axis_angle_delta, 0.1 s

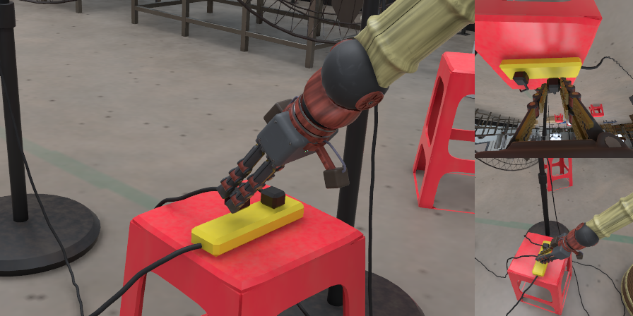R 800 121 544, 63 -3 -77, 4 100 -1, 29. Camera 211 810 962, 61 -70 -38, -74 -67 5

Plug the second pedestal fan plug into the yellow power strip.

position: -0.3 0.0 -0.8; rotation: 0.25 -0.95 -0.19 1.3; gripper: 0.0
